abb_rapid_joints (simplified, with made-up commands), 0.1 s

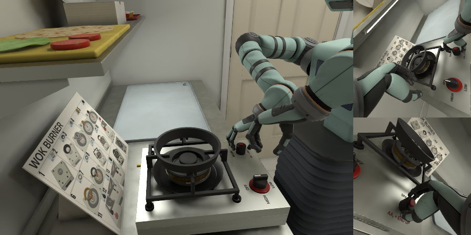R joints 112 14 -93 91 101 -103 151, 458 103 109, -1 -1 -100, 97 -26 0, 36, tips 13 15 104, 21 64 105, 5 64 106. L joints 95 96 -75 108 127 -66 16, 497 312 256, 0 0 -100, -82 57 0, 22, tips 13 -22 104, 20 -56 105, 5 -56 105. Torso joints 239. Base. Camera 721 668 537, -8 -88 -47, -99 12 -4
T_ROB_R: MoveAbsJ [112.0,14.4,-93.0,91.3,100.9,-102.6,150.5], v10, fine, tool0;
T_ROB_R: g_MoveTo 36.3;
T_ROB_R: Set_thumb [12.9,15.0,104.3];
T_ROB_R: Set_index [20.6,64.0,105.5];
T_ROB_R: Set_middle [5.1,63.9,105.7];
T_ROB_L: MoveAbsJ [94.8,96.1,-74.8,107.8,126.8,-65.8,16.1], v10, fine, tool0;
T_ROB_L: g_MoveTo 21.6;
T_ROB_L: Set_thumb [12.6,-22.1,104.5];
T_ROB_L: Set_index [19.8,-56.1,105.0];
T_ROB_L: Set_middle [5.1,-56.4,105.1];
Set_torso [239.1];
Set_base [0.0,0.0,0.0];

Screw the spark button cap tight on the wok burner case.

T_ROB_R: MoveAbsJ [104.9,21.8,-87.9,99.5,84.9,-91.9,126.2], v400, fine, tool0;
T_ROB_R: g_MoveTo 36.2;
T_ROB_R: Set_thumb [13.0,14.8,104.3];
T_ROB_R: Set_index [20.5,64.1,105.4];
T_ROB_R: Set_middle [5.1,63.9,105.6];
T_ROB_L: g_MoveTo 21.2;
T_ROB_L: Set_thumb [12.9,-22.8,103.8];
T_ROB_L: Set_index [19.8,-56.2,105.0];
T_ROB_L: Set_middle [5.0,-56.6,105.2];
Set_base [-0.1,0.1,0.0];
